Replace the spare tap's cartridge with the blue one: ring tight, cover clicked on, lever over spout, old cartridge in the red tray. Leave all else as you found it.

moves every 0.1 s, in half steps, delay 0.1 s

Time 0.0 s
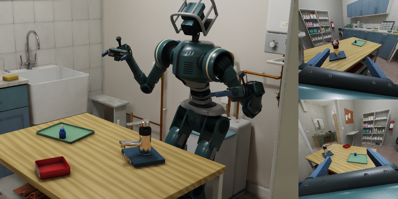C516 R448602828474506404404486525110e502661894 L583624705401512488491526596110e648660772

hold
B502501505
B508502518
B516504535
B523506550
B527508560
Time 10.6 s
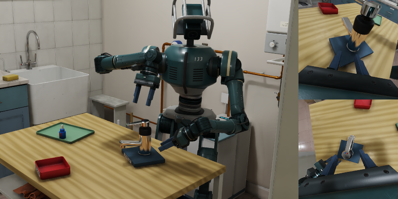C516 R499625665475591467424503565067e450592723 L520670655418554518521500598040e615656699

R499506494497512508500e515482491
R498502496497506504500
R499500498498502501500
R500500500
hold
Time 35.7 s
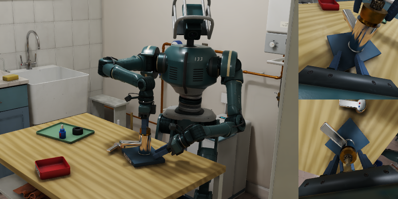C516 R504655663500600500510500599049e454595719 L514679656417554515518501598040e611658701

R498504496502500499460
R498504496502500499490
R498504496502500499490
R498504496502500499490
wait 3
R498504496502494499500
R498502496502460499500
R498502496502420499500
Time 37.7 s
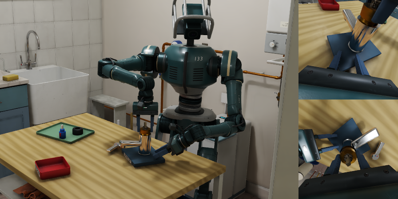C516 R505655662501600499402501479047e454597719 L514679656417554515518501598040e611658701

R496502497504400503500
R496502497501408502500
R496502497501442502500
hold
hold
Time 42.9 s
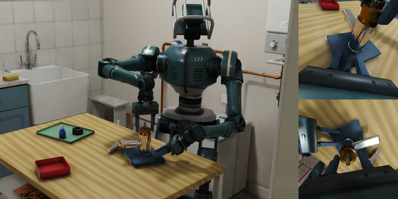C516 R504655663500600500400500492057e454596719 L514679656417554515518501598040e611658701

R499502498500610500500
R498504496500608500500
R498504496500608500500
R498502496500610500500
R499502498500610500500e502490499
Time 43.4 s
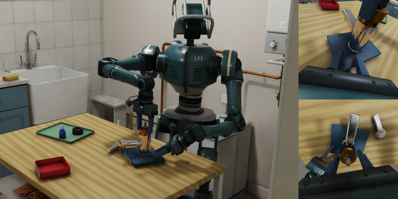C516 R504655663500600500442500581057e454596719 L514679656417554515518501598040e611658702

R499502498500610500500
R498502496500610500500
R498502496500610500500
R498504496500602500500
R499504498500564500500
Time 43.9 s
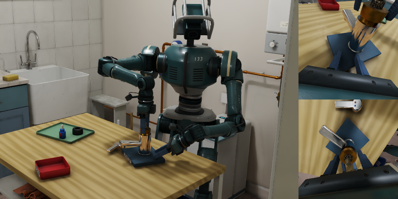C516 R504655663500600500529500596057e454594719 L514679656417554515518501598040e611658701

R499502498502524499500
R498502496
hold
R500504496500500500460
R498504496500500500460
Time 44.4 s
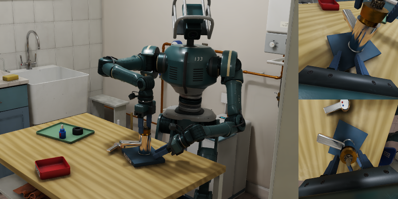C516 R504655663500600500547500588057e454594719 L514679656417554515518501598040e611658701

R499504498500500500460
R498502496500500500460
R498502496500492500490
R498502496500454500490
R498502496500412500490
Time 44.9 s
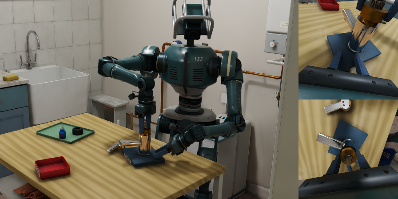C516 R504655663500600500534500594047e454595719 L514679656417554515518501598040e611658701

R498502496502394499500
R498502496502390499500
R498500496502390499500
R498500496502390499500
R498500496503390501500e502496499
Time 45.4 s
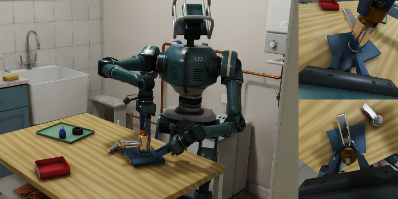C516 R504655662500600499438501579047e454596719 L514679656417554515518501598040e611658701

R498500496503392501500
R498500496503392501500
R498500496503390501500
R498500496503390501500
R498500496501390502500
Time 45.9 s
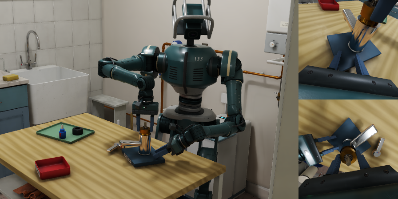C516 R505655662501600500400501499047e454596719 L514679656417554515518501598040e611658701

R498498496501388502500
R498498496501390502500
R498498496501390502500
R498498496501390502500
R498498496501390502500e502494499
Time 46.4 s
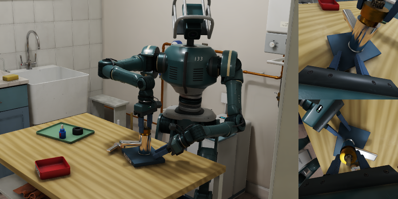C516 R505655663501600500459500409047e454597719 L514679656417554515518501598040e611658701

R498498496501390502500
R498498496501390502500
R498496496501390502500
R498496496500388500500
R498496496500390500500
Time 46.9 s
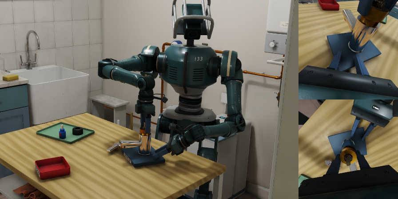C516 R505655663501600500557500418047e454597719 L514679656417554515518501598040e611658701

R498496496501390502500
R498496496500390500500
R498496496500390500500
R498496496500390500500e500492500
R498494496500390500500
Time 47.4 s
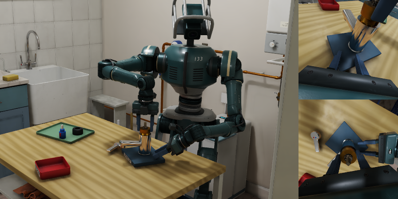C516 R505655663501600500600499497047e454598719 L514679656417554515518501598040e611658701

R498494496500398500500
R498494496500434500500
hold
hold
hold
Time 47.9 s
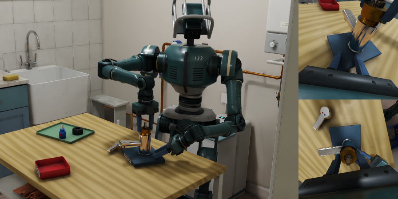C516 R504655663501600500585500553047e454597719 L514679656417554515518501598040e611657702

R498496496500500500510
hold
hold
R499506498
R499506498503524501500
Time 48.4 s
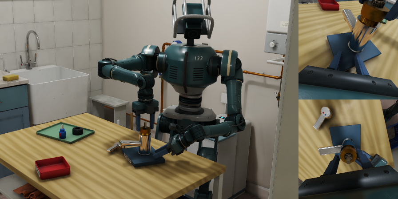C516 R504653663501600499585500553057e454597719 L514679656417554515518501598040e611657702

R499504498501566502500
R501504497500596500500
R501504497500606500500
R499504498500608500500
R500504496500608500500e499492503
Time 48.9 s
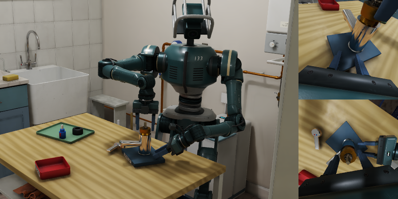C516 R505654663500600500599500483057e454597719 L514679656417554515518501598040e611657702

R500504496499608498500
R500502496500608500500
R498502496500608500500
R498504496500606500500
R500504496500606500500
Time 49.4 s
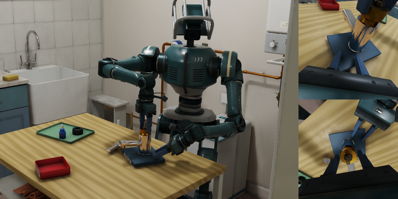C516 R505654663500600500538500408057e454596719 L514679656417554515518501598040e611659701

R500504496500608500500
R498504496500608500500
R497504495500606500500
R497504495500608500500
R498504496500608500500
